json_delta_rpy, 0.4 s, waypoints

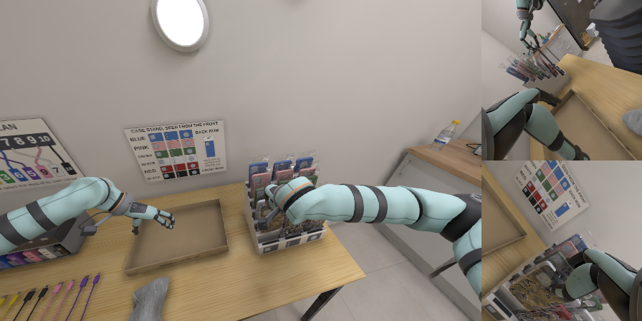R 442 -49 274, 17 -9 -98, 93 35 13, 6, tips 13 27 105, 20 47 105, 6 46 106. L 374 320 201, -1 -1 -100, -34 94 0, 81, tips 13 14 101, 18 -90 104, 4 -93 103. Base. Head 6 32. Camera 109 11 674, 82 9 -57, 11 -99 0

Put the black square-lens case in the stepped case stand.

{"right": {"position": {"x": 5.1, "y": 1.0, "z": -51.7}, "rotation": {"roll": -0.1, "pitch": -0.2, "yaw": -1.8}, "grip": 0.00, "thumb": {"thumb_x": 1.4, "thumb_y": 13.1, "thumb_z": -4.0}, "index": {"index_x": -1.3, "index_y": -6.1, "index_z": -2.4}, "middle": {"middle_x": -1.4, "middle_y": -5.7, "middle_z": -3.0}}, "left": {"position": {"x": -0.1, "y": 0.2, "z": -0.1}, "thumb": {"thumb_x": -0.1, "thumb_y": 0.1, "thumb_z": 0.0}, "index": {"index_x": 0.3, "index_y": -2.0, "index_z": -1.5}, "middle": {"middle_x": 0.0, "middle_y": 0.0, "middle_z": -0.1}}, "head": {"pan": 0.0, "tilt": 0.1}}
